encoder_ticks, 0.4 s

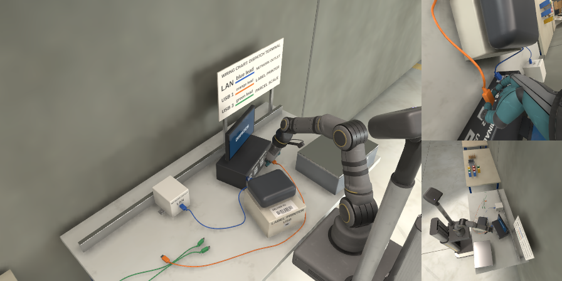R joints 31 22 15 102 22 47 -128, 499 -95 98, 32 -35 -88, 6 93 -35, 6, tips 15 26 91, 15 50 92, 5 38 53. Torso joints 554. Base. Camera -198 894 1219, 57 -52 -64, -70 -71 -4
2399,2295,2214,3210,2296,2582,596,6,15,26,91,15,50,92,5,38,53,554,0,0,2048

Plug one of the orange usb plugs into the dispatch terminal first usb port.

2535,2427,2315,3171,2454,2701,273,0,18,50,75,20,28,75,5,38,53,554,0,0,2048
